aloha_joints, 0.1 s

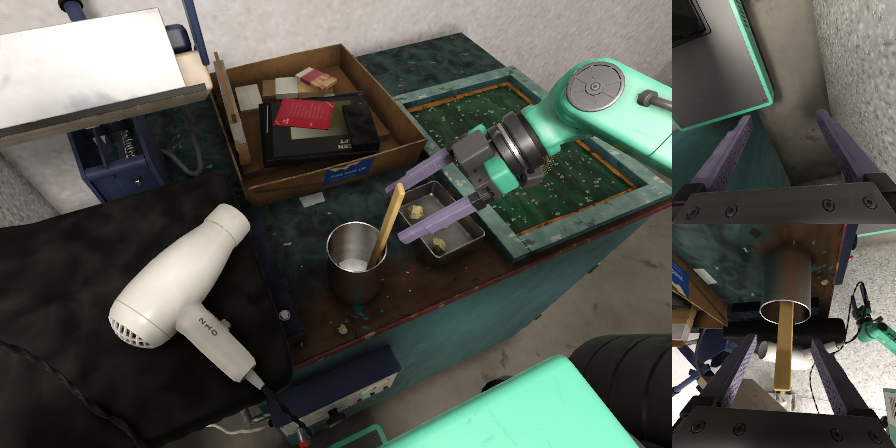R joints 111 108 -106 131 127 -67 -57, 363 -232 963, 21 73 -66, -96 28 0, 68. L joints -55 15 -9 106 0 -44 5, 116 259 550, 9 0 -100, 21 98 2, 80. Torso joints 723. Camera 118 -30 1347, 55 -24 -80, -40 -92 0
[-0.960, 0.270, -0.155, 1.842, 0.000, -0.770, 0.095, 1.00, 1.929, 1.890, -1.858, 2.279, 2.216, -1.161, -0.997, 0.85, 0.723]

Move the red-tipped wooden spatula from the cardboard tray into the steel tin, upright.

[-0.960, 0.270, -0.155, 1.842, 0.000, -0.769, 0.095, 1.00, 1.955, 1.932, -1.786, 2.233, 2.267, -1.282, -1.010, 1.00, 0.723]
